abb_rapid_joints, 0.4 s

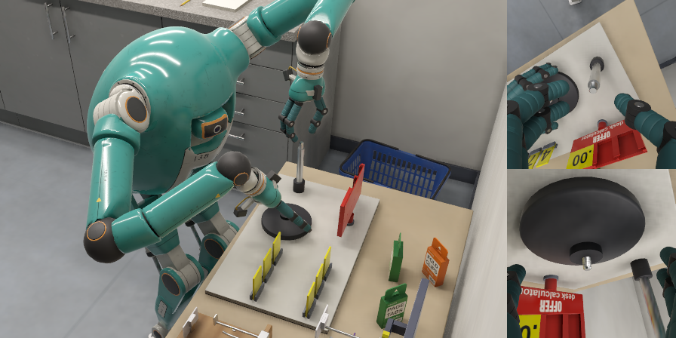R joints 63 63 -21 123 88 -76 -95, 468 -106 57, 18 62 -77, -93 35 6, 126, tips 0 -75 146, 12 74 147, -12 74 147. L joints 153 52 -99 102 -50 78 145, 421 13 191, -2 -7 -100, 33 94 -8, 44, tips 0 31 146, 12 -29 147, -12 -29 147. Torso joints 385. Base. Camera 1061 -1018 985, -48 64 -60, 79 61 0
T_ROB_R: MoveAbsJ [63.4,62.9,-20.8,123.2,88.5,-75.6,-95.5], vmax, fine, tool0;
T_ROB_R: g_MoveTo 126.1;
T_ROB_R: Set_thumb [0.0,-74.9,145.6];
T_ROB_R: Set_index [11.5,73.7,146.7];
T_ROB_R: Set_middle [-11.5,73.7,146.7];
T_ROB_L: MoveAbsJ [153.3,52.0,-98.5,102.3,-50.2,78.0,145.0], vmax, fine, tool0;
T_ROB_L: g_MoveTo 43.8;
T_ROB_L: Set_thumb [0.0,31.4,145.9];
T_ROB_L: Set_index [11.5,-29.5,146.9];
T_ROB_L: Set_middle [-11.5,-29.5,146.9];
Set_torso [385.4];
Set_base [0.0,0.0,0.0];

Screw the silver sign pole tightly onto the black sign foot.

T_ROB_R: MoveAbsJ [61.9,63.0,-20.9,122.8,87.9,-74.8,-96.9], vmax, fine, tool0;
T_ROB_R: g_MoveTo 121.7;
T_ROB_R: Set_thumb [0.0,-70.4,145.6];
T_ROB_R: Set_index [11.5,69.2,146.7];
T_ROB_R: Set_middle [-11.5,69.2,146.7];
T_ROB_L: MoveAbsJ [152.6,52.0,-98.9,103.2,-51.0,76.9,145.5], vmax, fine, tool0;
T_ROB_L: g_MoveTo 31.8;
T_ROB_L: Set_thumb [0.0,24.9,145.9];
T_ROB_L: Set_index [11.5,-24.0,146.9];
T_ROB_L: Set_middle [-11.5,-24.0,146.9];
